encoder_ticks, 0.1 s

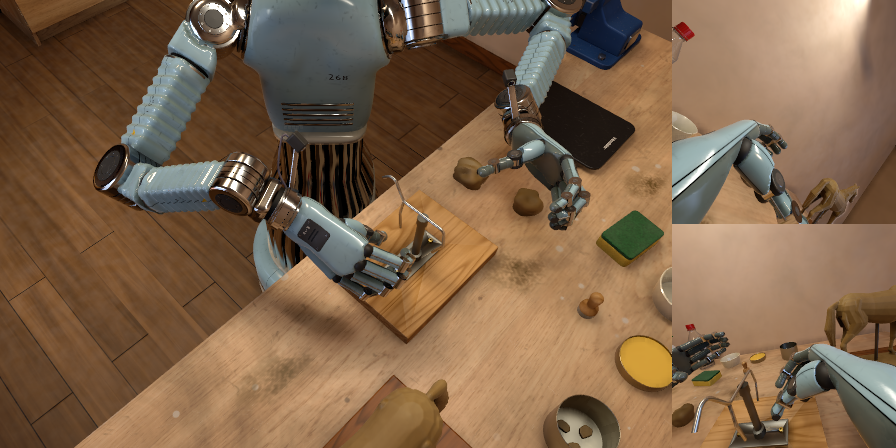R joints 65 40 -33 109 77 -55 53, 517 122 119, -46 61 -64, 80 60 0, 30, tips 16 66 127, 25 112 127, 6 112 127, -11 113 122, -27 116 106. L joints -40 69 32 142 127 27 23, 452 316 180, 61 -80 0, -77 -58 -26, 108, tips 16 -23 126, 25 -155 127, 7 -155 127, -11 -156 122, -28 -156 103. Torso joints 279. Camera 959 43 814, -57 0 -82, 0 100 0
2790,2500,1673,3289,2929,1417,2656,30,16,66,127,25,112,127,6,112,127,-11,113,122,-27,116,106,1589,2832,2414,3662,3492,2350,2309,108,16,-23,126,25,-155,127,7,-155,127,-11,-156,122,-28,-156,103,279

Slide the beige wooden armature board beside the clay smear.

2785,2485,1658,3304,2896,1423,2681,30,16,66,127,25,112,127,6,113,127,-11,113,122,-27,115,106,1589,2832,2414,3663,3492,2350,2309,108,16,-23,126,25,-155,127,7,-155,127,-11,-156,122,-28,-156,103,279
